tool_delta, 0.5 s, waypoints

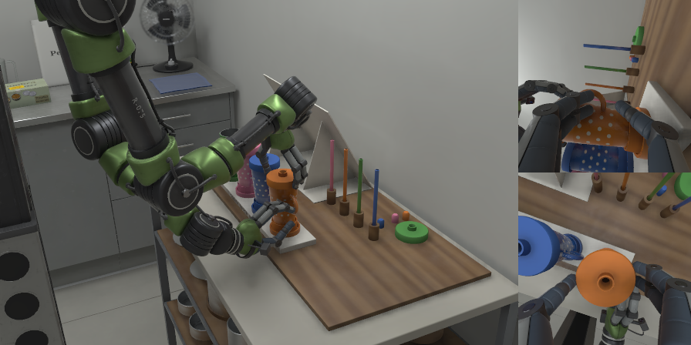R 33 617 1274, 11 98 13, 75 0 -66, 76, tips 0 -47 145, 12 46 147, -12 47 147. L 40 701 1215, 83 -14 55, 11 99 8, 30, tips 0 24 146, 12 -23 147, -12 -23 147. Base. Camera 1698, -2 43 90, 100 4 0

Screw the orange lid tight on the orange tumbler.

R501500502482500603483t500516498i500488499m500489499 L500500500500500500501t500500500i500500500m500500500
